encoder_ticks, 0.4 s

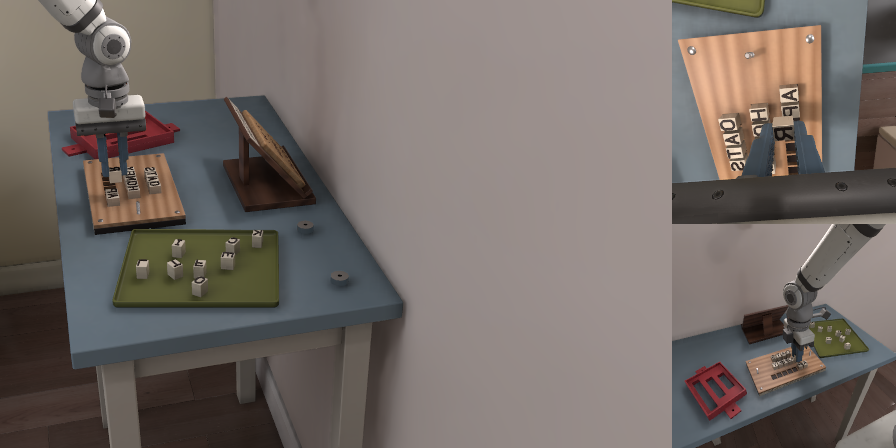R joints -21 18 127 0 36 111, 434 147 933, 0 0 -100, -100 -1 0, 19. Torso joints 496. Base. Camera 368 -1226 1596, 28 82 -49, 95 -30 5
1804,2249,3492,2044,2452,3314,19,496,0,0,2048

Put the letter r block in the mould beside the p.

1778,2277,3506,2047,2411,3333,9,496,0,0,2048
